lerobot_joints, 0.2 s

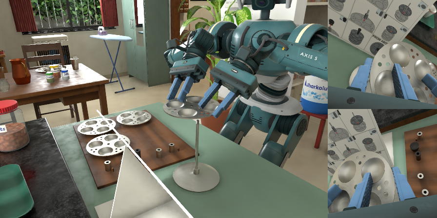R joints 80 -5 -66 77 37 -82 -109, 576 145 1034, 67 28 -69, 12 -96 -26, 37. L joints 76 61 -62 115 57 -73 -113, 556 266 1036, 73 -7 -68, 16 -95 27, 37. Torso joints 346. Base. Camera 953 691 1270, -48 -79 -38, -85 53 -3
{"right_j1.pos": 79.8, "right_j2.pos": -5.2, "right_j3.pos": -66.2, "right_j4.pos": 76.8, "right_j5.pos": 36.9, "right_j6.pos": -81.7, "right_j7.pos": -108.8, "right_grip.pos": 34, "left_j1.pos": 75.7, "left_j2.pos": 61.4, "left_j3.pos": -61.6, "left_j4.pos": 114.5, "left_j5.pos": 57.1, "left_j6.pos": -73.5, "left_j7.pos": -113.0, "left_grip.pos": 33, "t1.pos": 346.2, "forward.pos": 0.0, "left.pos": 0.0, "turn_left.pos": 0.0}

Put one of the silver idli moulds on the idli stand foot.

{"right_j1.pos": 78.7, "right_j2.pos": -7.7, "right_j3.pos": -67.0, "right_j4.pos": 73.6, "right_j5.pos": 36.9, "right_j6.pos": -77.1, "right_j7.pos": -110.7, "right_grip.pos": 32, "left_j1.pos": 73.5, "left_j2.pos": 64.1, "left_j3.pos": -61.7, "left_j4.pos": 116.0, "left_j5.pos": 55.8, "left_j6.pos": -71.8, "left_j7.pos": -110.8, "left_grip.pos": 32, "t1.pos": 346.2, "forward.pos": -0.1, "left.pos": 0.1, "turn_left.pos": 0.0}
